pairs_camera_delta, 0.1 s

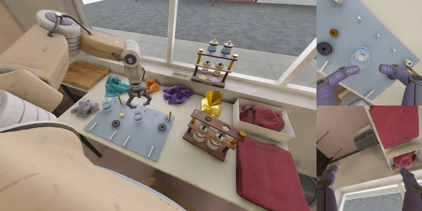R 603 157 205, 32 41 85, -63 -58 52, 126, tips 0 -74 146, 0 74 147. L -101 8 673, 1 67 74, 94 -26 22, 35, tips 0 26 130, 0 -26 131. Base. Head 36 48. Camera 629, 0 -67 -74

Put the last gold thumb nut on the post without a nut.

R: position x=+0 y=+0 z=+0 thumb thumb_x=+0 thumb_y=+0 thumb_z=+0 index index_x=+0 index_y=+0 index_z=+0 | L: position x=-51 y=+8 z=+27 rotation rx=-0.1 ry=-3.4 rz=-3.7 grip=-1 thumb thumb_x=+0 thumb_y=+0 thumb_z=+0 index index_x=+0 index_y=+0 index_z=+0 | base forward=+0 left=+0 turn_left=+0.0 | head pan=-0.1 tilt=+0.0
